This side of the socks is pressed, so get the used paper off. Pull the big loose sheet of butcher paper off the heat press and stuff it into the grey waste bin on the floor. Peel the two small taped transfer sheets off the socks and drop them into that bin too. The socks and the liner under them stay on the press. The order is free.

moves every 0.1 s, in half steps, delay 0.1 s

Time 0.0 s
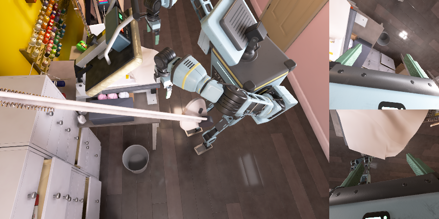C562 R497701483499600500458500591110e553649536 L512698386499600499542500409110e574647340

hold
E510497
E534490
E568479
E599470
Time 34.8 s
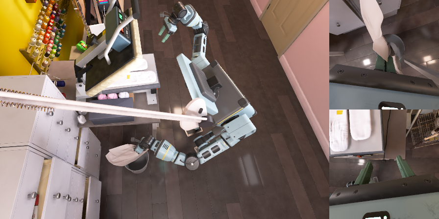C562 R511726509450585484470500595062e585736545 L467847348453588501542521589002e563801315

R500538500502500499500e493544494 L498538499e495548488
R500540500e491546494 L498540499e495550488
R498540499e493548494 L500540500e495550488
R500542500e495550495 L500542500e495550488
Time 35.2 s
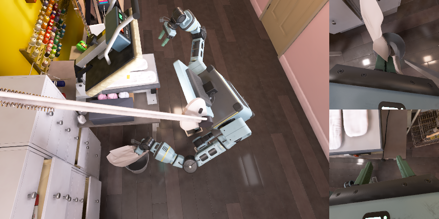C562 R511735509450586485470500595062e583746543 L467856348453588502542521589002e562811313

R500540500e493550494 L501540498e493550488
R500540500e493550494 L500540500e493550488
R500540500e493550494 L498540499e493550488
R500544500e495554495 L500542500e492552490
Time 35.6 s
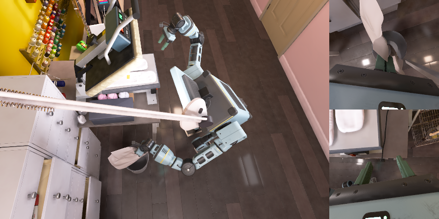C562 R511744509450585485470500595062e582757542 L467865348453588502542521589002e561822310

R500542500e495552495 L500542500e495552488
R502540501500500500500e495550495 L498538499e494548490
R502540501e495550497 L500538500e494546490
R502538501e495548497 L500536500498500501500e494544490
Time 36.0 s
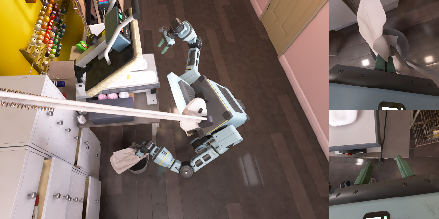C562 R511754509450585485470500595062e580768541 L467874348453588502542521589002e559833308

R502538501e495546497 L500536500e494544490
R501538502499500502500e495548497 L500538500e496544493
R501536502e494546498 L500536500e496542493
R502532501e495538497 L500530500e496538493
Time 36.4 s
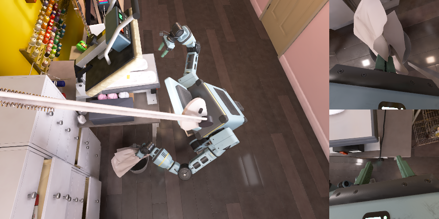C562 R511762509449585484470500595062e579778540 L467882348452588501541522588002e558843306

R502524501e495530497 L500522500e498530493
R502516501e496520499 L500514500e499518498
R502508501e498510501 L500508500
hold
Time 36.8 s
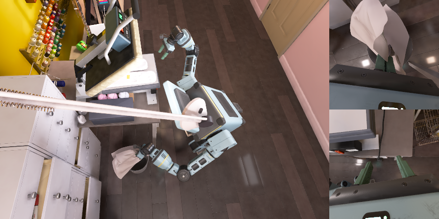C562 R512767509449585484470500595062e578783540 L467886348452588501541522588002e557847305

hold
hold
hold
L502490501
L504478501
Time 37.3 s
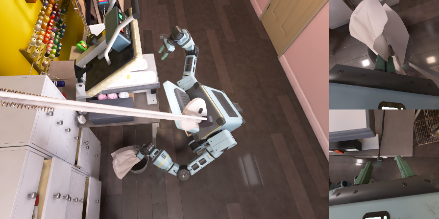C562 R512767509449585484470500595062e578783540 L467886348452588501542522588002e557847305

L508460500501500496500
L511444499500500494500
L513426499500500494500
L514418502500500492500
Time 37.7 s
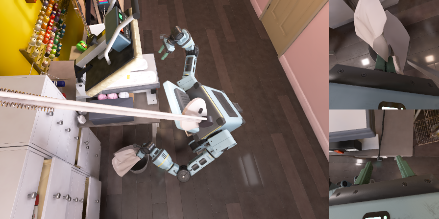C562 R512767509449585484470500595062e578783540 L469876348455589501542521588002e555842304

L516416500500500492500
L515418500500496492500
L513424497504488493500
L510430494508478494500
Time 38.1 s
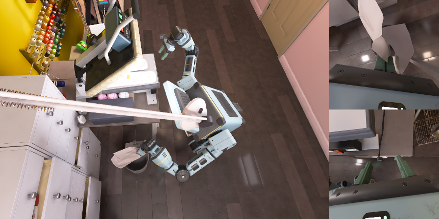C562 R512767509449585484470500595062e578783540 L472858348460592501541517590002e551833303

L507438489512466495500
L506446485514456495500e487466501
L507450483516450496500e492458492
L505450483518448496500e493446486
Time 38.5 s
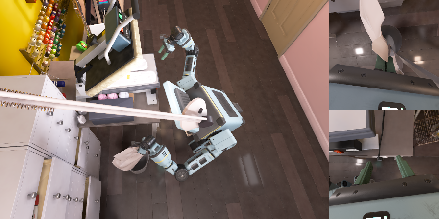C562 R512767509449585484470500595062e578783540 L474845346463593498515508599002e549825303

L504452485518448496500e497436481
L506452485518448496500e501432480
L506452485518448496500e502436484
L504452485518448496500e503446490
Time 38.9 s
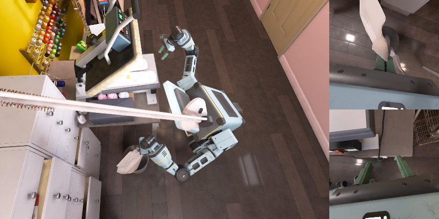C562 R512767509449585484470500595062e578783540 L475834342466594496475495597002e549811299

L504458486516454496500e502450494
L505464489513462497500e503460495
L504474493511472499500e506470493
L502484494506482500500e503478497
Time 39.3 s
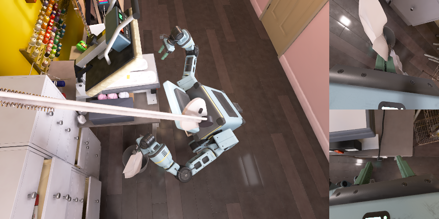C562 R512767509449585484470500595062e578783540 L476825339469595496446486583002e549802298

L499492496502490499500
L500498500
hold
hold
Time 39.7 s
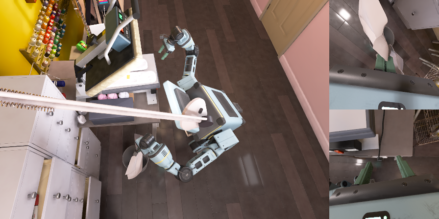C562 R512767509449585484470500595062e578783540 L476823339470595496441485579002e549801298

L500500500
hold
hold
hold
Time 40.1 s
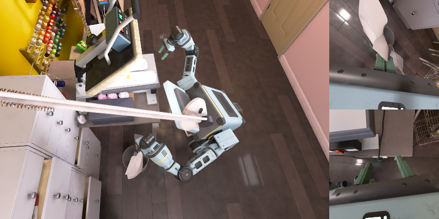C562 R512767509449585484470500595062e578783540 L476823339470595496441485579002e549801298

hold
hold
hold
hold
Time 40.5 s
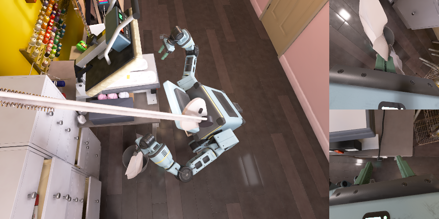C562 R512767509449585484470500595062e578783540 L476823339470595496441485579002e549801298

hold
hold
hold
hold
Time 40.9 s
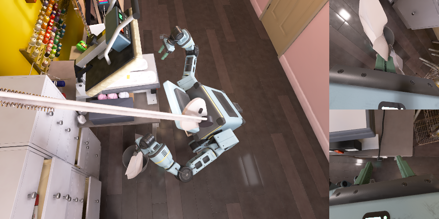C562 R512767509449585484470500595062e578783540 L476823339470595496441485579002e549801298

hold
hold
hold
hold
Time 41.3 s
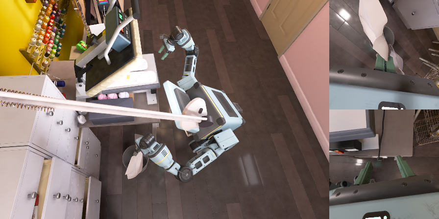C562 R512767509449585484470500595062e578783540 L476823339470595496441485579002e549801298

hold
hold
hold
hold
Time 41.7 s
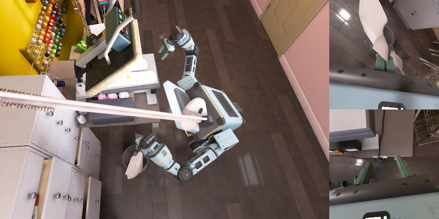C562 R512767509449585484470500595062e578783540 L476823339470595496441485579002e549801298

hold
hold
hold
hold
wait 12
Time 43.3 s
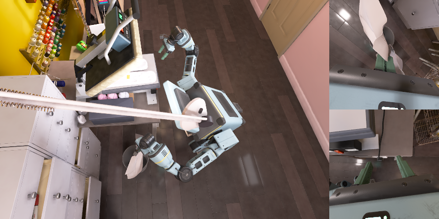C562 R512767509449585484470500595062e578783540 L476823339470595496441485579002e549801298

hold
hold
hold
hold
hold
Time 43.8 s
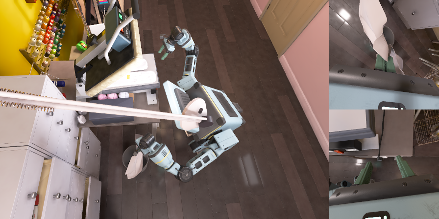C562 R512767509449585484470500595062e578783540 L476823339470595496441485579002e549801298

hold
hold
hold
hold
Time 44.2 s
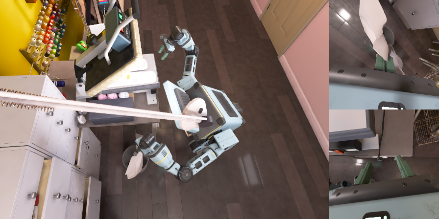C562 R512767509449585484470500595062e578783540 L476823339470595496441485579002e549801298

L495504503
L492510508
L486522515
L483530518
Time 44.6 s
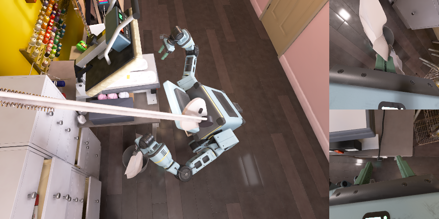C562 R512767509449585484470500595062e578783540 L474826340470595496441485579002e548802299

L485542517
L489550510
L494556507
L499558504
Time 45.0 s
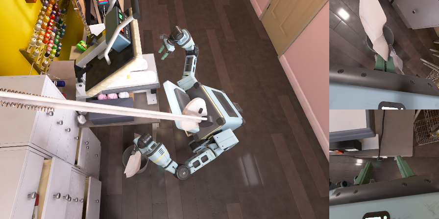C562 R512767509449585484470500595062e578783540 L471836343470595496441485579002e547807301

L501560502
L501562502
L501562504501500502500
L503560505
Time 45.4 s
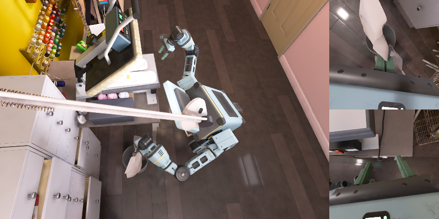C562 R512767509449585484470500595062e578783540 L472850343469595496441484579002e549815300

L506560508501500504500
L506560510
L506560508501498502500
L506560508501498502500
